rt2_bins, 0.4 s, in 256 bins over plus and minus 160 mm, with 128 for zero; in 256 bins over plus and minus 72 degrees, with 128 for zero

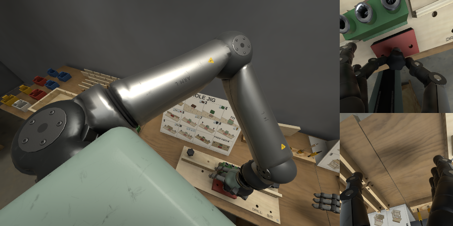R 519 -432 121, 0 0 -100, 0 100 0, 126, tips 0 -75 145, 23 74 147, 0 74 147, -23 74 147. L 343 -83 96, 0 -1 -100, -10 -99 1, 29, tips 0 24 145, 23 -78 145, 0 -23 146, -23 -77 145. Base. Head 42 53. Camera 112 47 731, 45 41 -80, 67 -75 0

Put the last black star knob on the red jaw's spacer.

0 128 128 128 128 128 128 0 128 128 128 128 128 128 128 128 128 128 128 128 128 128 128 128 128 127 181 128 142 131 128 128 128 128 109 133 128 128 128 128 128 128 128 128
